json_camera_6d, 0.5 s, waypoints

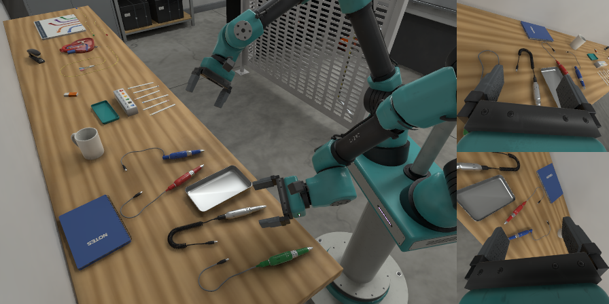R -69 -168 915, -44 90 4, -78 -36 -52, 94. L 85 133 786, -96 24 18, -11 -84 53, 94. Camera 783, -1 -74 -67
{"right": {"position": [-0.069, -0.168, 0.915], "rotation": [0.452, 0.259, -0.853, -0.776, -0.357, -0.520], "gripper": 0.094}, "left": {"position": [0.085, 0.133, 0.786], "rotation": [-0.275, -0.484, -0.831, -0.110, -0.842, 0.527], "gripper": 0.094}}

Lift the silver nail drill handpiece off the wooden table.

{"right": {"position": [-0.065, -0.135, 0.822], "rotation": [0.789, 0.133, -0.600, -0.609, 0.037, -0.793], "gripper": 0.094}, "left": {"position": [0.085, 0.133, 0.786], "rotation": [-0.275, -0.484, -0.831, -0.109, -0.843, 0.527], "gripper": 0.094}}
